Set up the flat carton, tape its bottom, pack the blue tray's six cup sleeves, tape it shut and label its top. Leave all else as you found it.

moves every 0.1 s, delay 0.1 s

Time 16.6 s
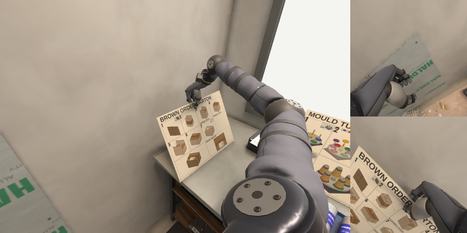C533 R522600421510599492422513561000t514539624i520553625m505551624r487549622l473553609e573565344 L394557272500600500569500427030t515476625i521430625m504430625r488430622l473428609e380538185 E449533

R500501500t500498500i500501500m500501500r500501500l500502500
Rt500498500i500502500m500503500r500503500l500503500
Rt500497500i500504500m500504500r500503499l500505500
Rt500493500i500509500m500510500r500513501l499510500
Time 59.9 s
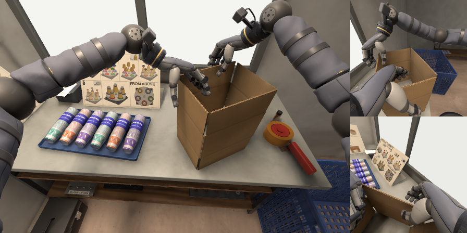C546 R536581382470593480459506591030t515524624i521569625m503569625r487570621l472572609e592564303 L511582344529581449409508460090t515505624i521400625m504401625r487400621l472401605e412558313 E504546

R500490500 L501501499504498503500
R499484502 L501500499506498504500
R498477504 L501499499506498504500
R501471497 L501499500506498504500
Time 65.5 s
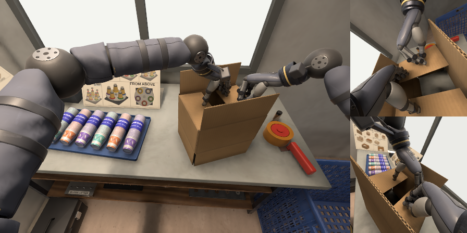C546 R556596354469594486438491578000t513549621i522548625m503550625r487551621l472553609e619580276 L535599365500600500416500446086t515502625i521400625m504401626r487400621l472401605e442547319 E504546

hold
Rt499495501i501501501 Lt498503499m500497500
R504494500500502500500 Lt499503500
R512483499500506500500t499495501i501502501 Lt499503500
R517473498500509500500m499502501
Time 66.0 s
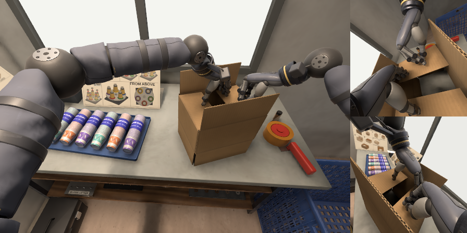C546 R556595354469594486438491578000t514547620i523549625m503549625r487551621l472553609e620579276 L535599365500600500416500446089t514505624i521400625m504401626r487400621l472401605e442547319 E504546

R519468497500510500500t498495500i501503501 Lt500502499
R516464494500508500500
R511462490
R505463487500502498500t499503499i499497499m500499499 Lt501501500
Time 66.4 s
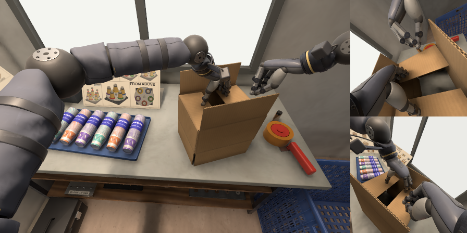C546 R564582353467594491449491586000t513544620i524552626m503550626r487551621l472553609e624573273 L535599365500600500416500446091t514506624i521400625m504400626r487400621l472401605e442547319 E504546

R498467483500503495500t501515494i498490496m501496497e504481499 Lm500498499
R489477480501506491500t502524488i495485493m501493496e504482498
R479491479502509487500t502519491i497489495m501494497 Lt501501500
R473501480503510485500t500508496i498497499m501495498 Lm499498500
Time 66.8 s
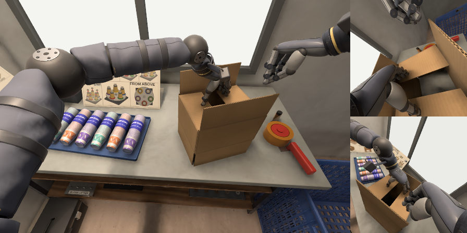C546 R563568345474596493454494589000t512549618i523545624m502551626r487551621l472553609e625566272 L535599365500600500416500446091t514506624i521400625m504400625r487400621l472401605e442547319 E504546

R472504481502509485500t499495503i499504502m502498500 Lt502501500
R477504484501508487500t498487505i499507502m502500500 Lm499499501
R484503489501506490500
R491502494501503494500t497489504 Lt501500500
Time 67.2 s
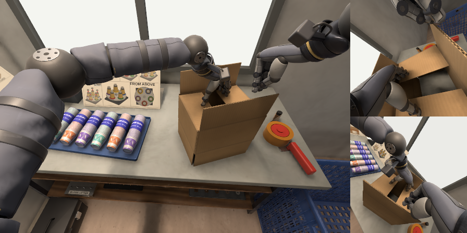C546 R553569337495600499466499594000t513552617i523548625m503550626r487551621l472553609e623562277 L535599365500600500416500446092t515507624i521400625m504400625r487400621l472401605e442547319 E504546

R496500498i501503501
R499500500500500500500t496490503
Ri502503501 Lt501499500
Ri502504501 Lm501500500
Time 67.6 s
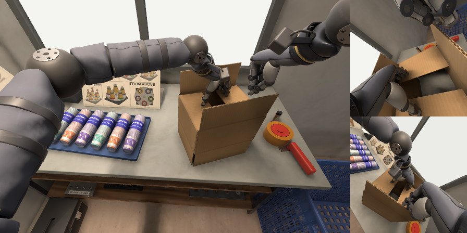C546 R551569335500600500469500595000t514551617i523548625m503550625r487551621l472553609e621560280 L535599365500600500416500446092t515507624i521400625m503400625r487400621l472401605e442547319 E504546

R500505500
R499514500 Lt501498500
R498518501i502505502
R498515504
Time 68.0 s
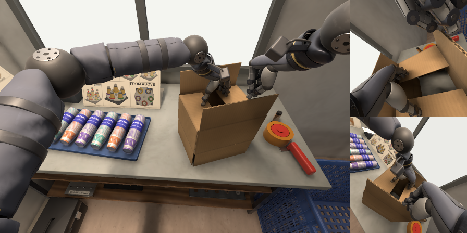C546 R551572335500600500469500595000t514550617i524547625m503550625r487551621l472553609e621562279 L535599365500600500416500446092t515507624i521400625m504400625r487400621l472401605e442547319 E504546

R497512511
R495513518t495491503i503506502 Lt500498501m500501500
R494516523500500500500 Lt500498501
R493519524502500501500
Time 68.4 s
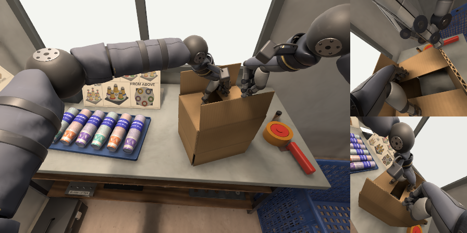C546 R549575341500600502469498595000t514550617i524547625m504548623r487551621l472553609e620564281 L535599365500600501416501446091t515506624i521400625m504400625r487400621l472401605e442547320 E504546

R494521522505500502500i502506502 Lm500502501
R495522518510500503500 Lt500497501
R497520513511500503500i501501500m500501502r500496500l500496500 Lt499497501
R498516507509500503500
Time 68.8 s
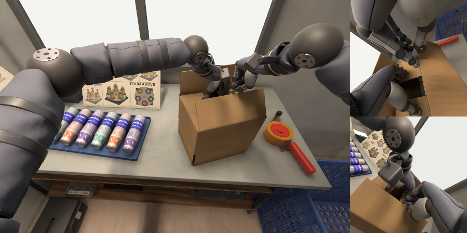C546 R546580350497599514470485594000t514548617i526552626m504549624r487551621l472553609e618568282 L535599365500600500416501446091t516507624i521400625m505400625r487400621l473401605e442547319 E504546

R499511504506500503500t495493502r500499500l500498500
Ri500502501r500503500l500503500 Lt499497500
R500500501501500500500 Lt499496500
R500499501t494486503i499502501m500503501
